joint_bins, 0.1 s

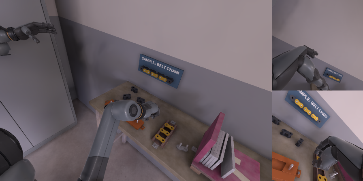R joints -10 20 13 126 -9 -72 35, 475 -492 96, 25 -23 -94, 73 -60 34, 21, tips 17 28 124, 25 65 124, 6 66 124, -13 40 67. L joints 46 73 -47 97 8 27 139, 628 126 365, -3 -98 -19, -92 10 -39, 96, tips 17 13 122, 29 -106 123, 6 -107 125, -18 -107 121. Torso joints 648. Base. Camera 33 -461 568, 80 10 -60, 20 -97 10

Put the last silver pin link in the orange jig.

124 138 138 124 147 130 118 56 128 128 128 128 128 128 128 128 128 128 128 128 129 128 127 127 128 128 128 255 128 128 128 128 128 128 128 128 128 128 128 128 127 128 128 128
